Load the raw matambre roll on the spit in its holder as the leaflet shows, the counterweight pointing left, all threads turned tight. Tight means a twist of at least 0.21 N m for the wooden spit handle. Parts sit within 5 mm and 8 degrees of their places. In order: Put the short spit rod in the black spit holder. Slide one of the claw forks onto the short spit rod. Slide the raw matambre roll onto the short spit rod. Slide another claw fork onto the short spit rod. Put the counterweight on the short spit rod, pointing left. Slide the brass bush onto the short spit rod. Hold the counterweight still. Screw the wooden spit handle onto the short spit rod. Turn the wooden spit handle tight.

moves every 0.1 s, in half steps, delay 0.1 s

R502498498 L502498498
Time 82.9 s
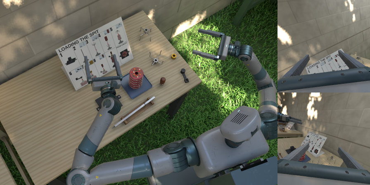C566 R597822469405507531530495595128e716878425 L471801429477507597596520521128e454820288

R502494498 L502494498
R502482498e500484500 L502482498e499490504
R502466500e500468500 L502464498e499472504
R504448499e498452500 L503448497e499458504
R503436497e497442505 L503434497e498458511
R503434497e497442505 L503434497e498456511
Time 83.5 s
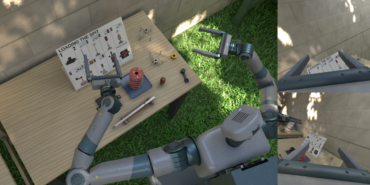C566 R596817469405507531530495595128e715873426 L470796429477507597596520521128e454816288

R502438498e499442504 L502438498e498456509
R502446500e498448500 L502446498e499452504
R502446500e500448500 L502446498e499452504
R502446500e498448500 L502446498e499452504
R502446498e500448500 L502446498e499452504
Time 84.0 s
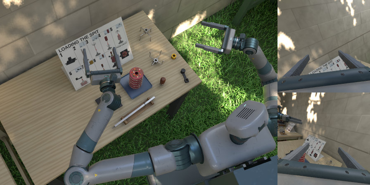C566 R597803469405507531530495595128e715858426 L470783429477507597596520521128e454802289

R502450498e500452498 L503450497e500452502
R503460497e502458491 L503460497e502448498
R503474497e503472493 L503474497e500464498
hold
hold
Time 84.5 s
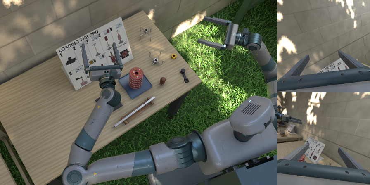C566 R597795469405507531530495595128e716851425 L471774429477507597596520521128e454793288

R502498500
hold
hold
hold
B500505499
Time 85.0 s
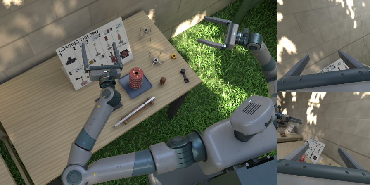C566 R597795469405507531530495595128e716850425 L471774429477507597596520521128e454793288

B501515498
B503528497
B504540496
B505550495
B505558494
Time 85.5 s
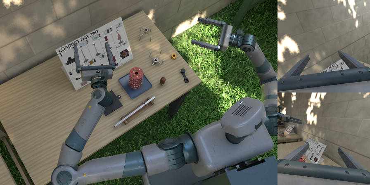C566 R586795467405507531531495595128e706850422 L459774428478507597596520520128e443793287

B506563493
B506565493
B506564493
B506561494
B506555494
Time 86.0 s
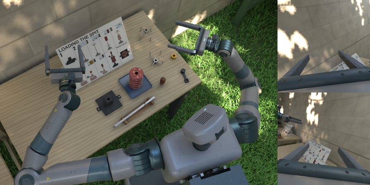C566 R556795460406507534534495594128e677850413 L429774424481507598597519518128e411793285

B505547495
B503537496
B502525497
B501512499
hold
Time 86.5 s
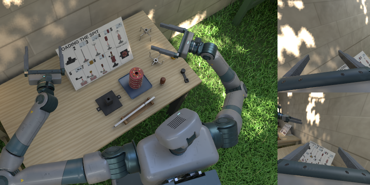C566 R538795456407507535535495594128e656850407 L410774423482507598597519516128e387793284

hold
hold
hold
hold
R500498498
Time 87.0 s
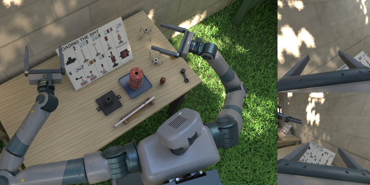C566 R538795457407507535535495594128e655850407 L410774423482507598597520516128e387793283

hold
hold
R497512484496496493460
R489528468494490483460
R481546451490484472460
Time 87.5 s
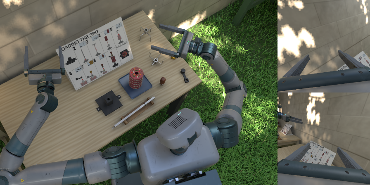C566 R537797455406511533533495594089e655849408 L411774423482507598597520516128e387793283

R477558440488480464467
R476564434489480459500
R475566432489478457500
R477566433491478457500
R477564433491478457500
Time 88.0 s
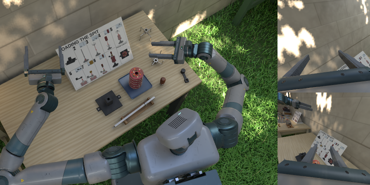C566 R532811442410540517517496598056e654840415 L411774423482507598597520516128e387793283

R479566433493478457500
R479564433495478456500
R482564434497476456500
R482564436499476455500
R485564438501478455500
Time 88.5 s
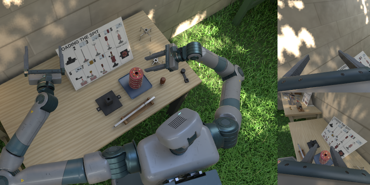C566 R527824429424565503501496600056e646834422 L411774423482507598597520516128e387793283

R485564438501478457500
R485564440503478456500
R485564440503478456500
R487564441505478458500
R488564443507478458500e412464527
